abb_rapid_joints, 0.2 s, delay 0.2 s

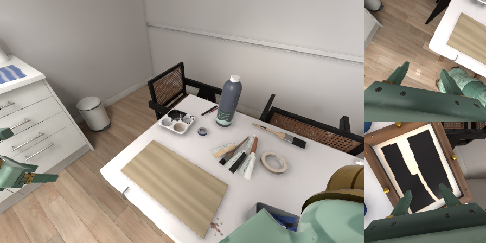R joints -46 -8 118 81 83 -99 -14, -383 -524 875, -13 -32 -94, -96 -21 20, 70. L joints 59 50 -51 102 98 -92 19, 538 234 939, 28 -31 -91, -76 -65 -1, 80. Torso joints 325. Base. Head -29 44. Camera 143 -39 1365, 63 -35 -69, -48 -88 0
T_ROB_R: MoveAbsJ [-45.7,-8.0,118.3,81.2,83.2,-99.2,-14.2], vmax, fine, tool0;
T_ROB_R: g_MoveTo 70.2;
T_ROB_L: MoveAbsJ [58.7,49.8,-50.9,101.8,98.1,-92.0,19.3], vmax, fine, tool0;
T_ROB_L: g_MoveTo 79.8;
Set_torso [324.9];
Set_base [0.0,0.0,0.0];
Set_head [-28.6,43.8];

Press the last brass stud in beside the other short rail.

T_ROB_R: MoveAbsJ [-40.4,-6.3,116.8,99.6,70.9,-100.9,24.9], vmax, fine, tool0;
T_ROB_L: MoveAbsJ [58.6,49.8,-50.9,101.7,98.0,-92.0,19.3], vmax, fine, tool0;
